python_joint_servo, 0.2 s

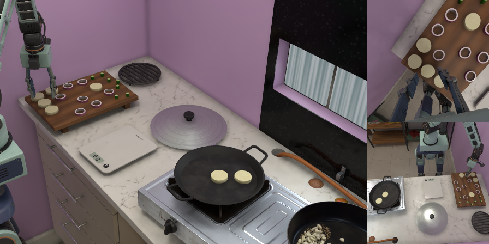R joints -30 35 22 113 -23 32 13, 342 346 102, 4 6 -100, 81 -59 0, 61. Torso joints 444. Base. Camera -231 -1235 1101, 50 65 -57, 80 -60 2
arm.servo_j([-0.519, 0.607, 0.380, 1.979, -0.395, 0.556, 0.218])
arm.gripper.move(0.061)
torso.move(0.444)
base.move(0.000, 0.000, 0.000)

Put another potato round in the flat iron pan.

arm.servo_j([-0.541, 0.640, 0.352, 1.985, -0.413, 0.513, 0.244])
